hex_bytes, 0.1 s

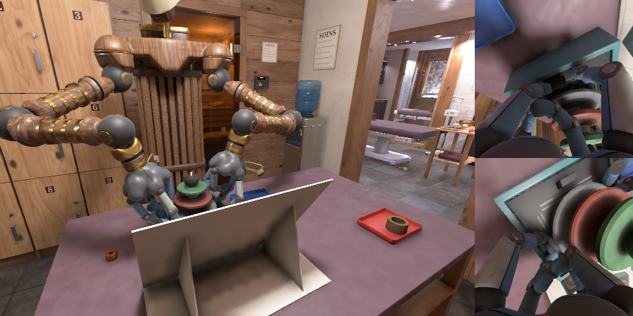R -207 378 573, 31 94 13, 70 -13 -70, 54, tips 0 -31 181, -26 0 114, 0 43 179, -13 13 180. L -69 379 670, -33 94 -12, 70 15 -70, 78, tips 0 55 177, 10 -7 179, 0 -42 179, 26 0 114. Base. Camera 469, 0 32 95, 100 -1 0

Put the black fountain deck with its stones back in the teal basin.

800800800800800800CD08008008008008008008008008008008008008008008008008008008EF80081780D80F80180F800800800800800800800800800
